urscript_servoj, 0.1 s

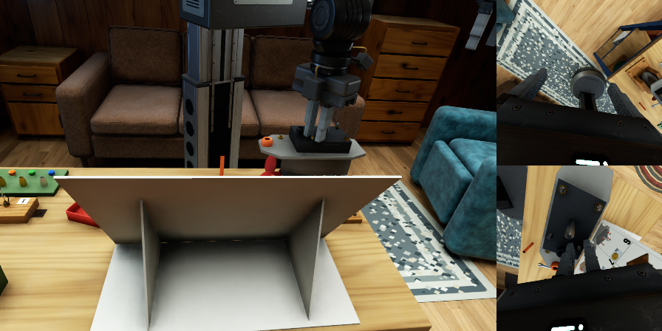R joints 109 19 -126 98 -58 14 -108, 542 -186 212, 0 0 -100, 100 10 0, 17. L joints 123 22 -129 78 -72 35 141, 608 281 369, 0 0 -100, 0 -100 0, 110. Torso joints 814. Base. Camera 899 -651 484, -64 55 -54, 60 79 8
servoj([1.9039, 0.3374, -2.1995, 1.7153, -1.0205, 0.2365, -1.8935]) # right
rq_move(215) # right
servoj([2.1449, 0.3878, -2.2551, 1.3600, -1.2513, 0.6060, 2.4570]) # left
rq_move(0) # left
set_torso([0.814])
set_base([0.000, 0.000, 0.0000])

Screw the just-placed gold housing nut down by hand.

servoj([1.9107, 0.3340, -2.2129, 1.7172, -1.0058, 0.2412, -2.4039]) # right
rq_move(254) # right
set_base([0.000, 0.000, 0.0001])
